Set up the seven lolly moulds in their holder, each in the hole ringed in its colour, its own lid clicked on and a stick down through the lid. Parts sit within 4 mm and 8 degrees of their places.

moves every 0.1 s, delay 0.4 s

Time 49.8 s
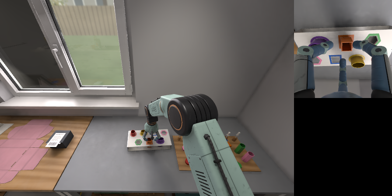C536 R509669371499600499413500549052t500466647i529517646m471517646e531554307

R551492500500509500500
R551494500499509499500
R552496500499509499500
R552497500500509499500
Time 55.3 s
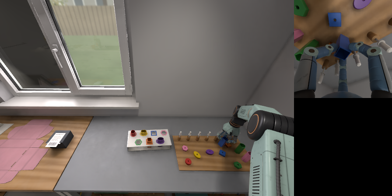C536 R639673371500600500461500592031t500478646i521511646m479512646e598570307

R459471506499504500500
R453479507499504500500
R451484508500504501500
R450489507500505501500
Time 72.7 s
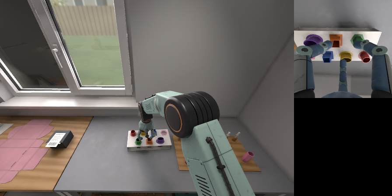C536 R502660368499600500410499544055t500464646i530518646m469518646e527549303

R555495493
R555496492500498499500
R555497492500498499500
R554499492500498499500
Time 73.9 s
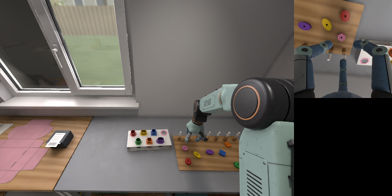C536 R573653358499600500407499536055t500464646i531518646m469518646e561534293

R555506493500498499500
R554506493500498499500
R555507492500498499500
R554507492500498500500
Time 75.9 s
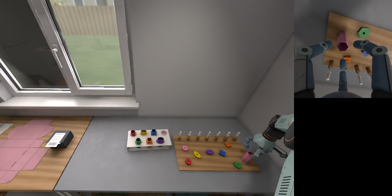C536 R667668344500600500404500526055t500464646i531518646m469518646e612563293

R501514501t500504500i496498500m504498500
R500516500t500504500i496498500m504498500
R500514500t500504500i496498500m504498500
R500510500t500504500i496498500m504498500
Rt500504500i496498500m504498500
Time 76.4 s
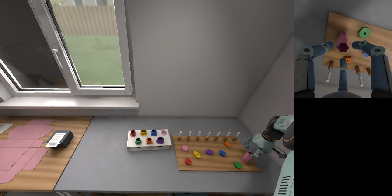C536 R667670344500600500404500526047t500468646i527516646m473515646e612565294

R499501500t500504500i496498500m504498500
Rt500504500i496497500m504498500
R500500500t500504500i496497500m504498500
Rt500499500i499500500m501500500
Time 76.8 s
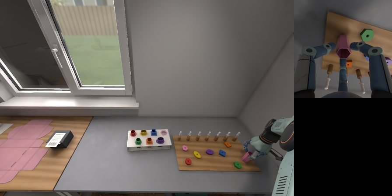C536 R667676344500600500404500526037t500473646i522513646m477513646e613568295

Rt500503499i495497498m505497498
Rt500506497i491495495m509495495
Rt500508497i489494495m511494495
R500499500
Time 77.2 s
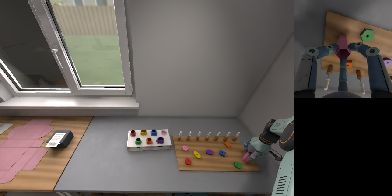C536 R667676345500600500404500526030t500478647i520511647m480512647e613568295

R497495501
R493490502
R483485506
R472482509
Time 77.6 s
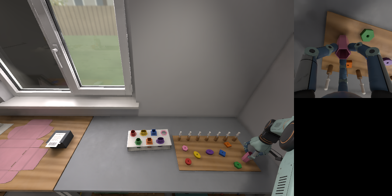C536 R667676344500600500404500526028t500478646i519511646m481511646e613568295

R462481513500501500500
R455481516500502501500
R452482516500502501500
R452482516500502501500
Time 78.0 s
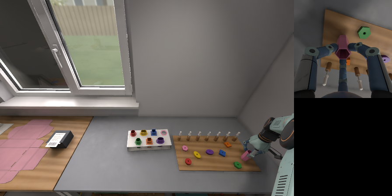C536 R663673346500600500404500526028t500478646i519511646m481511646e610564295

R452484517500503500500
R451485518500503500500
R451486517500502501500
R450487517500502501500
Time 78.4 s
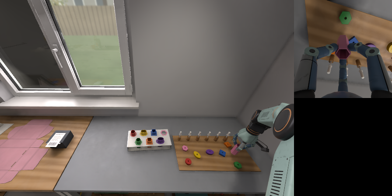C536 R645665352500600500404500528028t500478646i519511646m481511646e599554296

R450488517500503501500
R450488517500503501500
R451489517500503501500
R451490517
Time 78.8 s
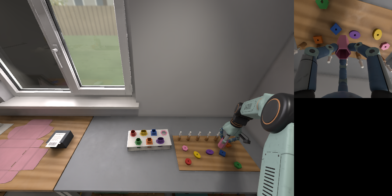C536 R624658359500600501405500532028t500478646i519511646m481511646e587546297

R450491518500502501500
R450492517500503501500
R450493517500503500500
R450494517500502500500
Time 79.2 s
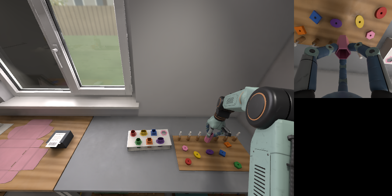C536 R602653367500600501407500536028t500478646i519511646m481511646e576543299

R449496518500502501500
R449497518500503501500
R450499517500503501500
R450503517500502500500
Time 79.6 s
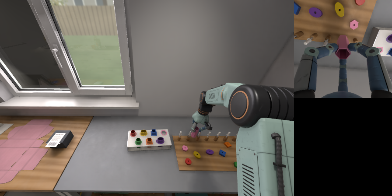C536 R580649374500600501408500540028t500478646i519511646m481511646e566542301

R451507517501502500500
R452512517501502501500
R461518513
R472523509500501501500
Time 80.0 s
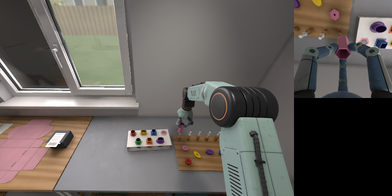C536 R558648382499600501410499544028t500478646i519511646m481511646e556545305

R485520505
R495514502
R499507501
hold
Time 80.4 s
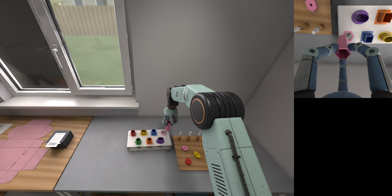C536 R538653388499600501411499546028t500478646i519511646m481511646e546553310

hold
hold
R500503501499500499500
R501507502
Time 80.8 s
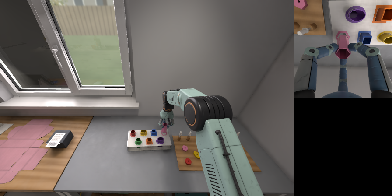C536 R534659390499600501411499546028t500478646i519511646m481511646e544558313

R500508502499500499500i490496496m509494496
R500507501
R500507500
R501509499
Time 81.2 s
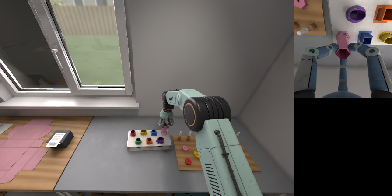C536 R534660390500600500411500546028t500478646i519511646m481511646e544558313

R501512500
R500515500
R500518500
R500519500
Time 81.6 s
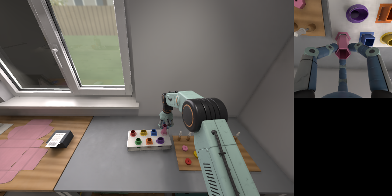C536 R534664391500600500411500546028t500478646i518511646m481510646e544561315

R500518501
R500516500
R500512500
R500508500t500508497i491494496m510496496
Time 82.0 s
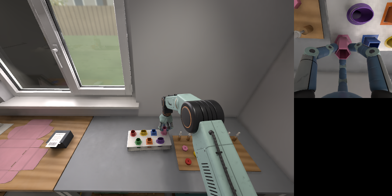C536 R534671391500600499411500546028t500478646i518511646m481510646e544564316

hold
R500502500
hold
hold
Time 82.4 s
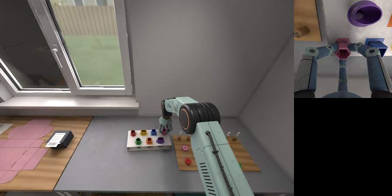C536 R534677391500600499411500546028t500478646i519511646m481510646e543568318

R500501500t500504498i495497498m505497498
R500500500t500501500i499500500m501500500
R500498500t500498500i502501500m498501500
R500496500t500496500i503502500m496502500
R501493500t500489500i509505500m491505500
R502489498t500484500i514508500m486508500
R506483491t500488500i511507500
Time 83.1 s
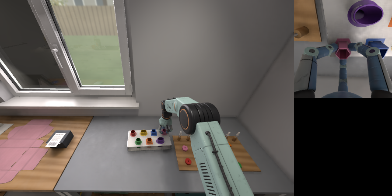C536 R534677391500600500411500546029t500478646i520511646m481511646e543569318

R512479484
R520481474
R526487466
R529494461
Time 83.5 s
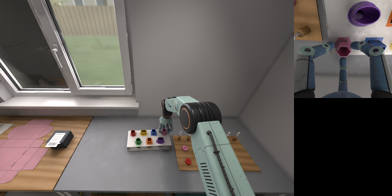C536 R534674390500600500411500546049t500467646i528516647m473516647e544567317

R530499459
R530504459
R529508461
R529512461
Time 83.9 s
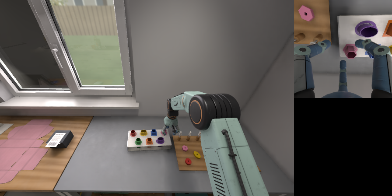C536 R542667380500600500411500546063t500461646i534520647m466520646e548553310

R528516462
R527521464500500500500
R525525467
R519527474
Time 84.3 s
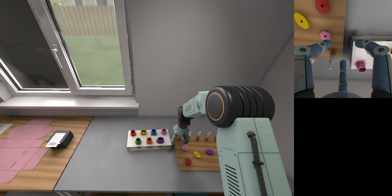C536 R555668362500600500411500546063t500461646i534520647m466520646e555543303

R513527483
R506522491
R503514496
R501506499
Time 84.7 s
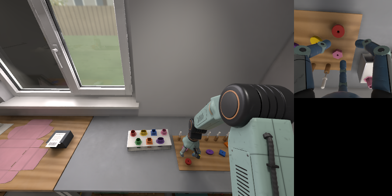C536 R567677347500600500411499546063t500461646i534520647m466520646e561541301

hold
hold
hold
R498503500t500504500i496497500m504498500
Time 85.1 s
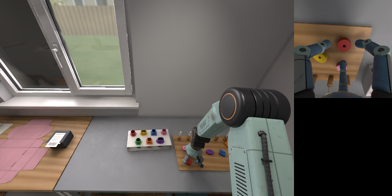C536 R571687342500600500411500546063t500461646i534520647m466520646e564546304

R497507499
R498510499t500504500i496497500m504498500
R499510500t500504500i495498500m504497500
R500508500t500504500i495498500m504497500
R500506500t500504500i496498500m504498500
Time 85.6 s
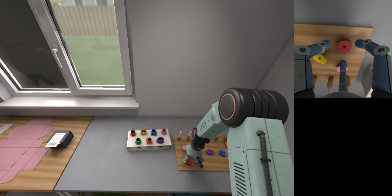C536 R571687342500600500411500546062t500461646i534519647m466520646e564547305

Rt500504500i496497500m504498500
Rt500504500i496497500m504498500
Rt500504500i496497500m504498500
Rt500504500i496498500m504498500
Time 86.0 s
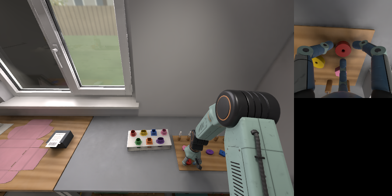C536 R570692342500600500411500546050t500467646i528516647m471516646e564550307

Rt500504500i495498500m504498500
Rt500501500i497499499m502499499
Rt500504498i494496497m506496497
Rt500507497i490494495m510494495
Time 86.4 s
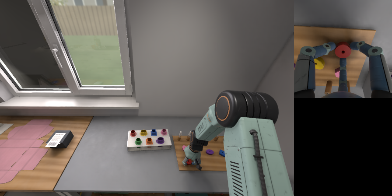C536 R570692342500600500411500546039t500472646i523513647m476514646e564550308

hold
R499495501
R496488502
R487480506
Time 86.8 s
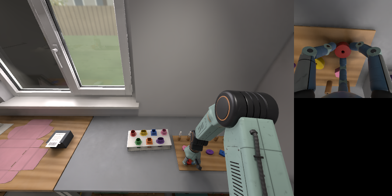C536 R570692342500600500411500546036t500473646i522512647m477513646e564550308

R478475511
R467473516
R460475519
R456477521
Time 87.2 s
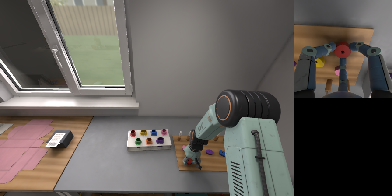C536 R569690342500600500411500546035t500474646i521512646m478513646e563548306

R456479522
R454481523
R454483522
R453485523
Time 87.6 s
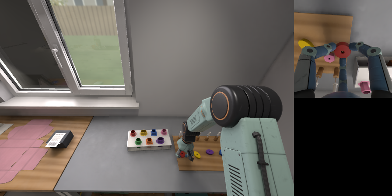C536 R556679348500600500411500546035t500474646i521512646m478512646e555542302

R453486523
R452488523
R452489523
R452490524
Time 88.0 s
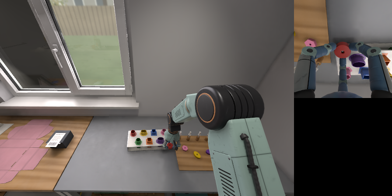C536 R536670358500600500411500546035t500474646i521512646m478512646e545542301

R452492524
R451494524
R451496524t500507497i491494496m509496497
R451500524
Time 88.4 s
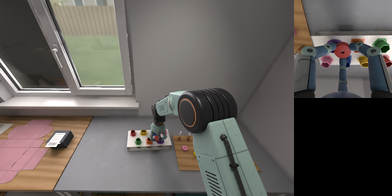C536 R515664368500600500411500546035t500474646i521512646m478512646e535547304

R453504523
R458510520
R467515516
R481515510
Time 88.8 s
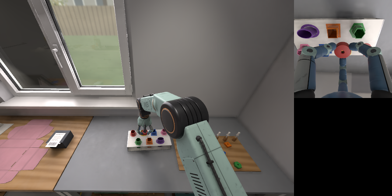C536 R494661378500600500411500547035t500474646i521512646m478513646e524558308

R492513505
R498507502
hold
R500500500501500500500
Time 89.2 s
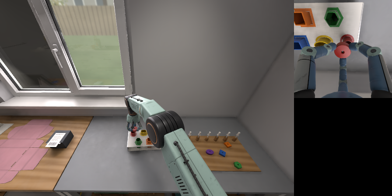C536 R476665386500600499412501547035t500474646i521512646m478513646e514578313

hold
hold
R499502499t500509497i488492495m512494496
R498504498501500500500t500517493i480487489m521489490
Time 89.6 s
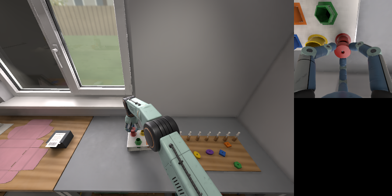C536 R474668388500600500411500547035t500474646i521512646m478513646e513583314

R499505498t500522490i473484483m527485484
R500505499i473484483m527485484
R500506500
R500507501
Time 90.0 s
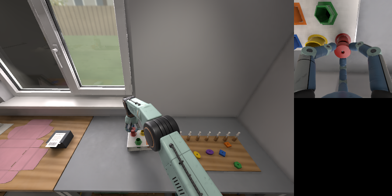C536 R474669387500600501412500547035t500474646i521512646m478513646e513582313

R500506500
R500506500
R500505500
R501506500
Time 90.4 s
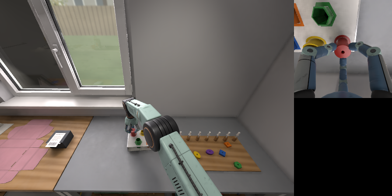C536 R473671387500600502411499547033t500475646i521511646m479513646e512582313

R500508500
R500510500
hold
hold
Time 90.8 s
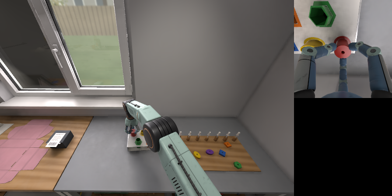C536 R473673387500600502411499547033t500475645i521511646m479513646e512583314

R500506500499500499500t500516493i479488489m520488490
R500503500t500506498i492496497m507496497
R500500500t500499500i501500500m499500500
R501497500t500497500i503501500m498502500
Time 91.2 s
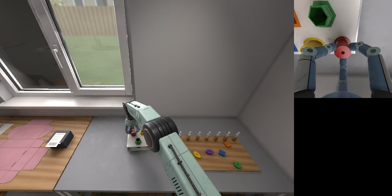C536 R473674388500600502411499547033t500475645i521511645m479513645e512584314

R502492500t500495500i504502500m497502500
R505487499t500488500i511507500m490506500
R514481497500501500500t500490501m491505501
R526477494500502500500i507505501
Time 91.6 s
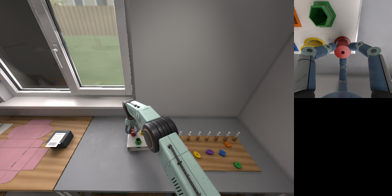C536 R473673387501600501411500547035t500474646i521512646m477513646e512584314

R538477491500504500500
R546480489500506500500
R551483488499507500500
R553487487499507500500m499500500
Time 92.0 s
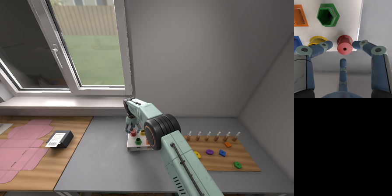C536 R477668387501600501412500547056t500463646i531517646m470518646e514578313

R553492487499506500500
R554494487499506500500
R554497488499507499500
R553499488499507499500
